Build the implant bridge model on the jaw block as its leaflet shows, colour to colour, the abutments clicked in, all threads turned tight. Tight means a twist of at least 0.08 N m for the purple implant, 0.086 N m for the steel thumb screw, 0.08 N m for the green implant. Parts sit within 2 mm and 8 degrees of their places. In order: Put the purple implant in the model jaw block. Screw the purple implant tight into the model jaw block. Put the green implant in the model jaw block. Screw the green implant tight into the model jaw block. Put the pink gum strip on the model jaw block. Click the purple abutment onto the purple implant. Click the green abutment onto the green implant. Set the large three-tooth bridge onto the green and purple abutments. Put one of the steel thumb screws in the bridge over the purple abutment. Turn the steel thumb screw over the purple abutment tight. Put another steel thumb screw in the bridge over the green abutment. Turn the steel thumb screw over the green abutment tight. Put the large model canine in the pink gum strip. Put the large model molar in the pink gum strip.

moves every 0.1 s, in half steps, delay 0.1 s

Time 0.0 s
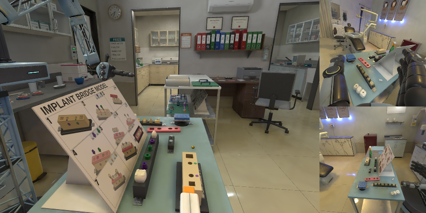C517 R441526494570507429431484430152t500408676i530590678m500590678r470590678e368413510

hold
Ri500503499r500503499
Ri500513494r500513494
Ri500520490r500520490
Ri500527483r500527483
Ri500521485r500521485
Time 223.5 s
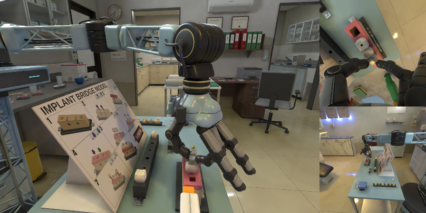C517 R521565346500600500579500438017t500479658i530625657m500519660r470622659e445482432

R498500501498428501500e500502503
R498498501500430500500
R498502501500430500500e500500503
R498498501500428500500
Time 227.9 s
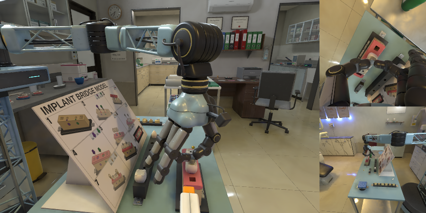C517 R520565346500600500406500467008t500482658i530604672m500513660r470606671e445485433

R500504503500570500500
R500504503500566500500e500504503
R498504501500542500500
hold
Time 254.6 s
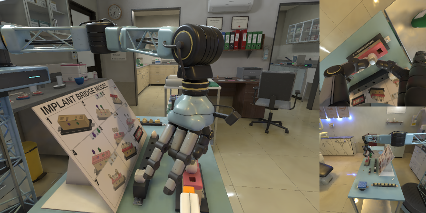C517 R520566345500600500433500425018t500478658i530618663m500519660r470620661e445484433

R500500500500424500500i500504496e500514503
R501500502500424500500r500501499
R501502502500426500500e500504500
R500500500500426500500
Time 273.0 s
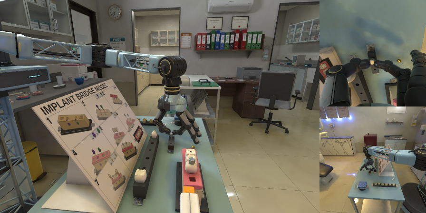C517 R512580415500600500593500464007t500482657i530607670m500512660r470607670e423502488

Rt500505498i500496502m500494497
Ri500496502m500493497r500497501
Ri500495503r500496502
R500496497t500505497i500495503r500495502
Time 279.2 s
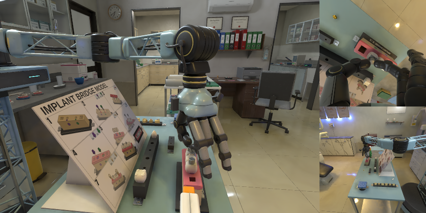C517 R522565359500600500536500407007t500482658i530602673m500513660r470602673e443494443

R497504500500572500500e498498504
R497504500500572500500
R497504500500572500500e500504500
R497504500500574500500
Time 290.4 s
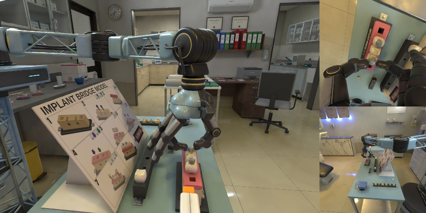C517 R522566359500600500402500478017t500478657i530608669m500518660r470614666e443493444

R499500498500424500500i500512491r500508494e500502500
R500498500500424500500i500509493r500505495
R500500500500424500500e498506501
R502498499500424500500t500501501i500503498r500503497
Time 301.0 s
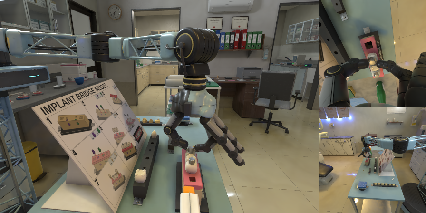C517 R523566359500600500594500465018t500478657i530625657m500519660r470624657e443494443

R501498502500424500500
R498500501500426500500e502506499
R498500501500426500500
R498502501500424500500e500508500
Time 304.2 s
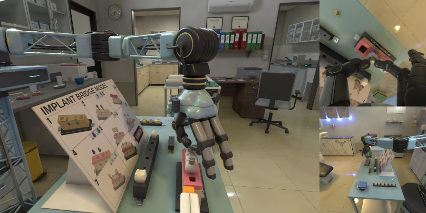C517 R522565359500600500544500410009t500482657i530603672m500514660r470603672e443492443

R499502498500572500500
R499502498500570500500e500498500
R497504500500570500500
R497504500500572500500e500502500
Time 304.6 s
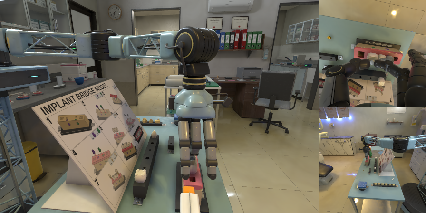C517 R522566359500600500492500400009t500482657i530603672m500513660r470603672e443492443

R497502500500572500500
R498504501500572500500e498500504
R498504501499572498500e500504506
R498502501500570500500
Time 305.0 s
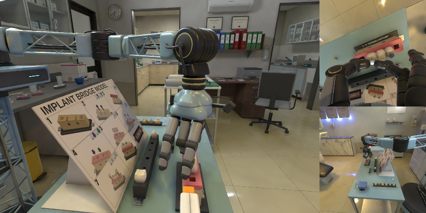C517 R522566359500600500441500419008t500482657i530603672m500513660r470603672e443492443

R498502501500570500500e502500499
R500502500500572500500
R500502500500572500500e498502501
R498502501500570500500
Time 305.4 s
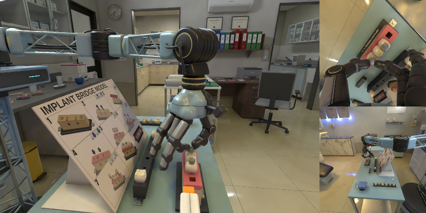C517 R522566359500600500408500461009t500482657i530603672m500513660r470603672e443491443

R498504501500570500500e498502504
R500504500500572500500
R500502500500572500500e498506501
R500502500500566500500
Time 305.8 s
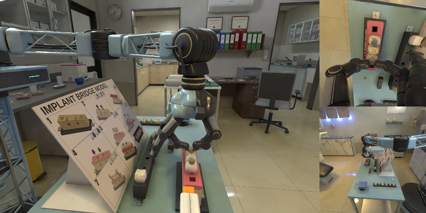C517 R522566359500600500401500514009t500482657i530603672m500513660r470603672e443491444

R501502502500542500500
R500502500
hold
hold
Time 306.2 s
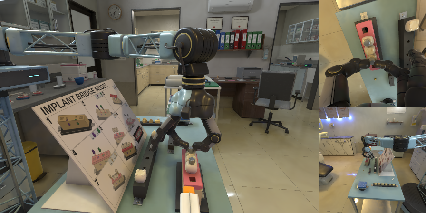C517 R522566359500600500408500538009t500482657i530603672m500513660r470603672e443491444

R500500500500500500500
hold
hold
hold
R500500500500500500500
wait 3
R500502500500496500500t500502500m500497499
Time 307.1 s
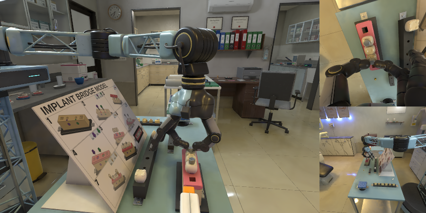C517 R522565359500600500408500539008t500482657i530603672m500513660r470603672e443491444

R499502498500494500500t500501500m500499500
R499502498500492500500t500499500m500501500
R500502500500490500500
R500502500500482500500t500498500m500501500
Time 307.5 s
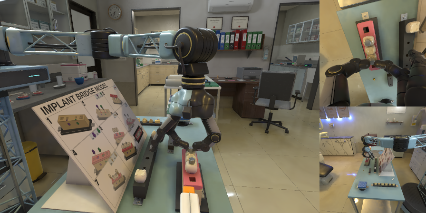C517 R522565359500600500406500534009t500481657i530603672m500514660r470603672e443491444

R500502500500472500500t500498500m500502500
R499500498500452500500t500496500m500504500e500504500
R500500497500434500500
R502500499500426500500t500499500i500508495m500503500r500508495e502504496
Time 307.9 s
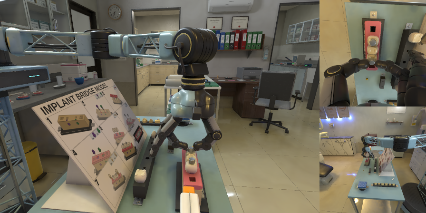C517 R522566359500600500400500506015t500479657i530603672m500517660r470603672e443491444

R502498499500426500500i500514491r500513492
R499500498500426500500t500501501i500514490r500516489e498508501
R500500500500424500500i500512492r500513491
R500500500500424500500i500508494r500508493e500502500
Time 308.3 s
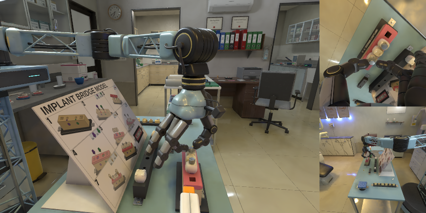C517 R522566358500600500412500452017t500478657i530616663m500519660r470617663e443491443

R500500500500424500500i500505496r500504496
R499500498500426500500i500502498r500501499e500504500
R502500499500426500500i500505496r500505496
R502500499500424500500r500505496e502502496
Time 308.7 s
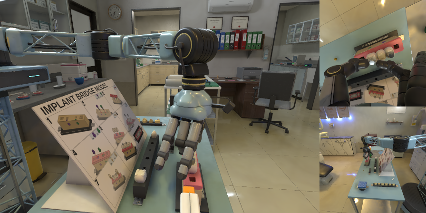C517 R522566358500600500452500412017t500479658i530621660m500519660r470621661e443491443

R500498500500424500500i500503497e500504500
R500500500500426500500
R501500502500426500500r500501499e500504500
R501498502500424500500
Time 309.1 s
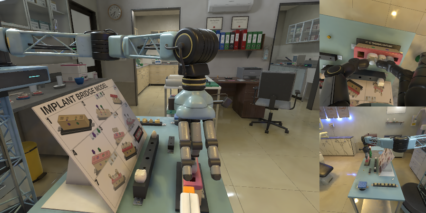C517 R522566359500600500507500400017t500479658i530625657m500519660r470623658e443492443

R500500500500424500500e502506496
R500500500500426500500
R500502500498426501500e500504500
R500500500500424500500
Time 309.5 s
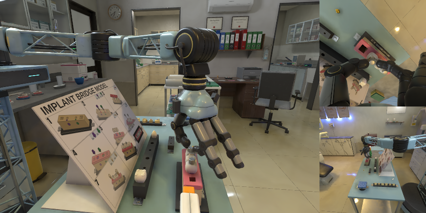C517 R523566359500600500560500420017t500479658i530625656m500519660r470623658e443492443

R500500500500424500500e500502500
R500498500500426500500e500504500
R498500501500426503500e500508497
R500498503500426500500
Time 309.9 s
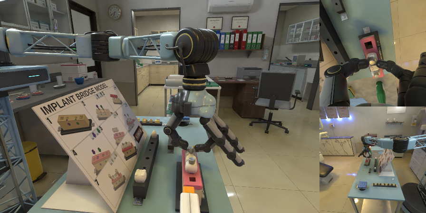C517 R523566359500600500594500465017t500479658i530625656m500519660r470623658e443493443

R500500500500424500500e500504500
R500500500500424500500
R500502500500426500500e498508501
R498498501500426500500
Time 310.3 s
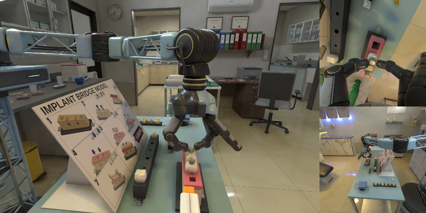C517 R523566359500600500598500521017t500479658i530625656m500519660r470623658e443493443

R498498501500424500500e500506500
R500500500500424500500
R499502498498430501500
R498500501498458501500e502506499
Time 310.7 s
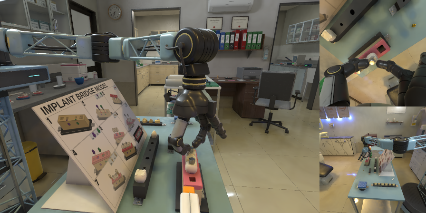C517 R523566359500600500571500571017t500479658i530625656m500519660r470623658e443494443

R500498503500486500500
R500500500
hold
hold
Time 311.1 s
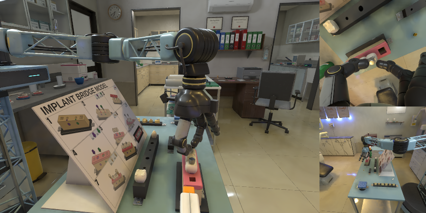C517 R522566359500600500561500579017t500479658i530625656m500519660r470623658e443495444

hold
R500500500500502500500t500504500m500497500
R500500500500504500500t500505500m500495500
R499500498500512500500t500505500
R500500500500524500500t500499500m500495500
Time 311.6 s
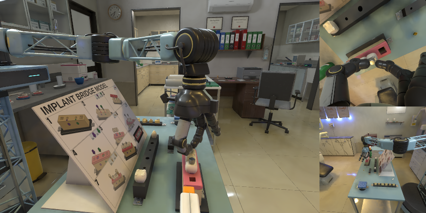C517 R522566359500600500564500577011t500481658i530625656m500516660r470623658e443495444

R500500500500544500500t500499499m500499499
R500502500500562500500t500501498i500496503m500497498r500499500e500500500
R502500499500570500500t500503499i500493506m500497498r500495504
R500500497500570500500t500503499i500493506r500494505e502498496
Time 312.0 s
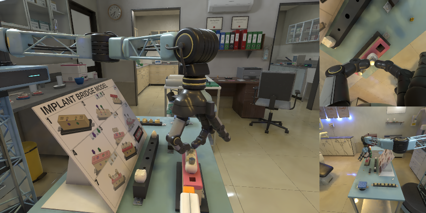C517 R522566359500600500587500549010t500481657i530623658m500514659r470621661e443494443

R500500497502572499500i500492506r500496503e500500497
R500502497500572500500i500492506r500498501
R500502497500572500500i500492506m500496499r500499500e498496501
R499500498500570500500i500492505e500498500
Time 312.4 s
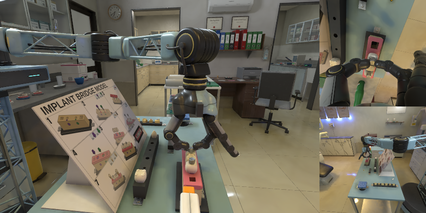C517 R523566359499600500600501497009t500482658i530613666m500514659r470610669e443493443

R499500498500570500500i500493504
R500502497500572500500e500500497
R499502498499572498500i500496502r500505496
R499502498499572498500e501500502
